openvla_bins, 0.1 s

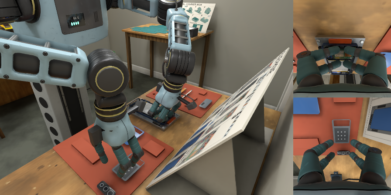R -66 145 424, 1 86 51, 75 33 -57, 39, tips 19 -28 131, 19 27 131, -19 27 131, -19 -28 131. L 55 70 643, -17 76 63, -64 40 -66, 8, tips 19 11 109, 19 -12 109, -19 -9 108, -19 10 108. Base. Camera 405, -2 -86 -51

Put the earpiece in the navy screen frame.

128 128 128 128 128 128 88 128 128 128 128 128 128 128 128 128 128 128 128 128 125 126 128 128 128 20 128 128 128 128 128 128 128 128 128 128 128 128 128 128 128
